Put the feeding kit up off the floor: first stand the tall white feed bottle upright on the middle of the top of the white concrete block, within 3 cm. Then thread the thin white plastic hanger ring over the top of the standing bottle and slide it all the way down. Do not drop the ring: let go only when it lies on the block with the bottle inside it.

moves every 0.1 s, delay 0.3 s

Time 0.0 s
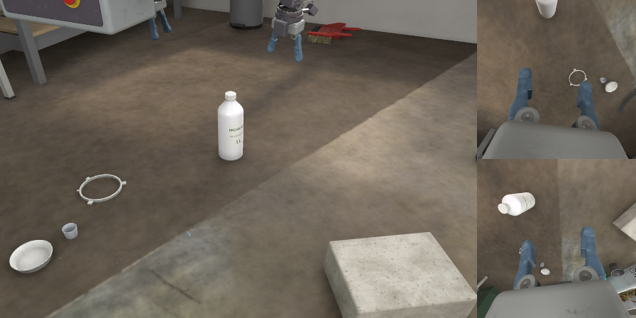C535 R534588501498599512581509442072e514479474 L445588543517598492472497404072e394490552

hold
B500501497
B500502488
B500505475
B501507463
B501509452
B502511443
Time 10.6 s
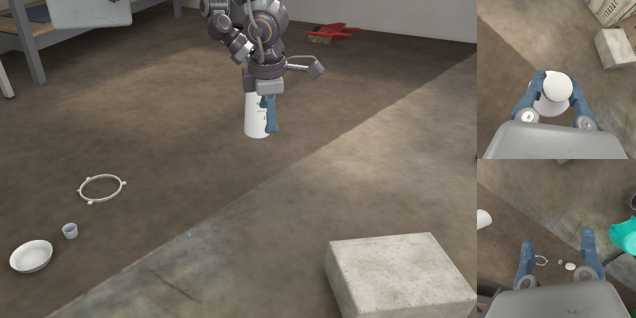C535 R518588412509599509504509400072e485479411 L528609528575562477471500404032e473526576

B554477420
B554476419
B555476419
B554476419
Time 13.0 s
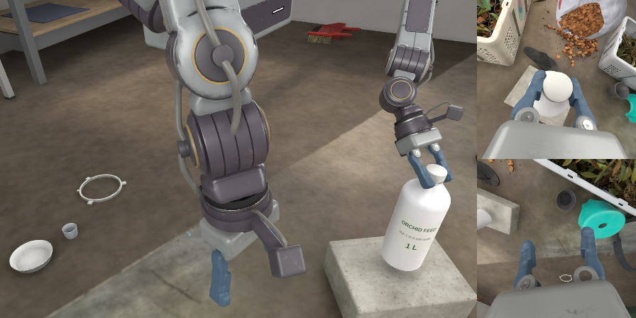C535 R505588323512599500429509430072e482479348 L598609392533562429409500458032e597526466

hold
L501500500
L501502500
L501507500
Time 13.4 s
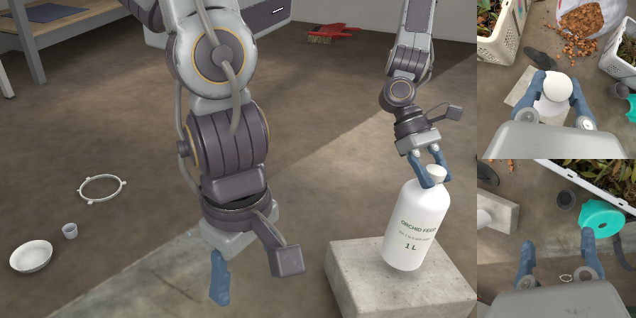C535 R505588323512599500429509430072e482479348 L598609392533562429409500458032e597526466

L501510500
L501512500
L501512500
L501510500
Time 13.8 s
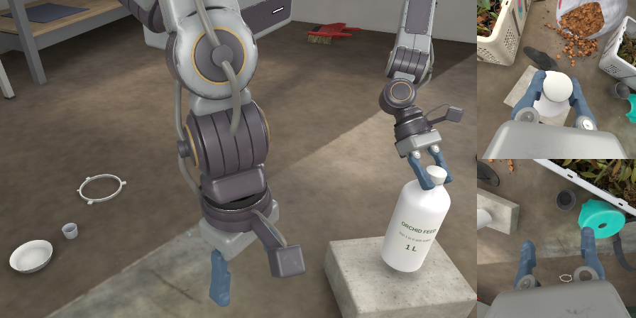C535 R505588323512599500429509430072e482479347 L598611392533562429409500458032e597527466

L501507500
hold
hold
hold
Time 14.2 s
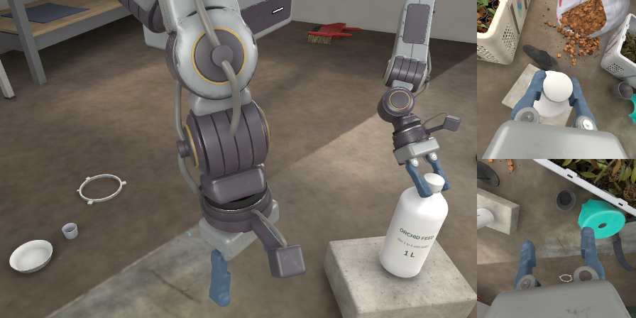C535 R505588323512599500429509430072e482479348 L598615392533562429409500458032e596531465

hold
L500500501
L500502502
L500503501
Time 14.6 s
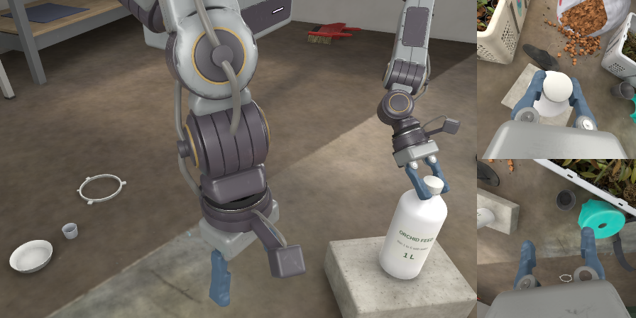C535 R505588323512599500429509430072e482479348 L599616392533562429409500458032e596532464

L501502501
L501502500
L501502500
L500498500
